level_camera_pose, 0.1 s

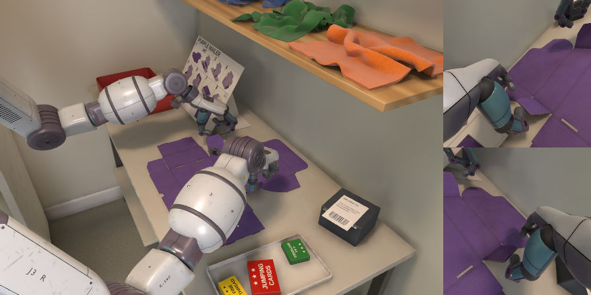R 119 715 831, 8 99 12, 61 -15 78, 28, tips 27 25 133, 24 93 137, 9 55 93. L -18 714 1103, 14 99 1, -99 14 -4, 28, tips 26 -25 132, 24 -93 137, 8 -55 93. Base. Camera 779, -1 58 82, 100 1 0
R530679458508599512561485578028t500500500i500500500m500500500 L496679526514599501401514496028t500500500i500500500m500500500 B500500500

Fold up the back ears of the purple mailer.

R526677466505598518568483572030t504499501i500500499 L500677518517598495402517488030t505501501i500501500
